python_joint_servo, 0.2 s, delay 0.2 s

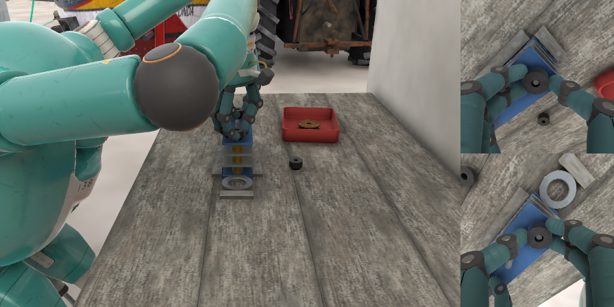R joints 124 52 -63 105 105 -101 -141, 453 -47 98, -1 3 -100, -71 -71 -2, 18, tips 0 -18 145, 12 17 146, -12 19 146. L joints 147 61 -95 109 -61 81 120, 451 74 98, -1 -4 -100, 70 71 -3, 21, tips 0 20 145, 12 -18 146, -12 -18 147. Torso joints 341. Base. Camera 476 -784 385, -5 91 -42, 100 4 -2
right.servo_j([2.161, 0.905, -1.096, 1.838, 1.835, -1.757, -2.461])
right.gripper.move(0.018)
right.move_thumb(0.000, -0.018, 0.145)
right.move_index(0.012, 0.017, 0.146)
right.move_middle(-0.012, 0.019, 0.146)
left.servo_j([2.562, 1.062, -1.655, 1.899, -1.069, 1.408, 2.089])
left.gripper.move(0.021)
left.move_thumb(0.000, 0.020, 0.145)
left.move_index(0.012, -0.018, 0.146)
left.move_middle(-0.012, -0.018, 0.147)
torso.move(0.341)
base.move(0.000, 0.000, 0.000)

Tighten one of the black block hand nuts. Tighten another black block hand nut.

right.servo_j([2.218, 0.937, -1.176, 1.839, 1.873, -1.696, -1.521])
right.gripper.move(0.003)
right.move_thumb(0.000, -0.008, 0.141)
right.move_index(0.012, 0.011, 0.144)
right.move_middle(-0.012, 0.009, 0.143)
left.servo_j([2.458, 1.055, -1.518, 1.891, -1.125, 1.487, 1.157])
left.gripper.move(0.004)
left.move_thumb(0.000, 0.009, 0.142)
left.move_index(0.012, -0.010, 0.144)
left.move_middle(-0.012, -0.011, 0.144)
